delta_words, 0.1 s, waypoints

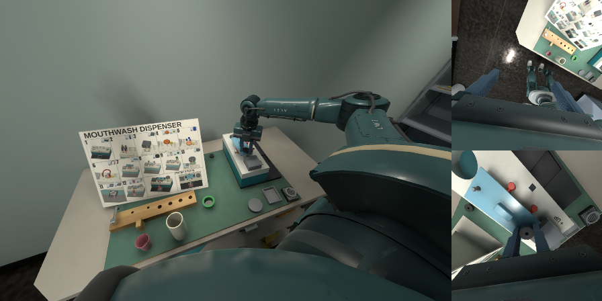R 90 448 505, 0 100 0, 96 0 -28, 27. L -436 -1 54, 0 100 0, 82 0 57, 110. Base. Head -35 42. Camera 620, 0 67 74, 100 0 0

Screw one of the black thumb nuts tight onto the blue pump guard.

R right 0 cw 15 close 4 L right 0 B500500500 E500500
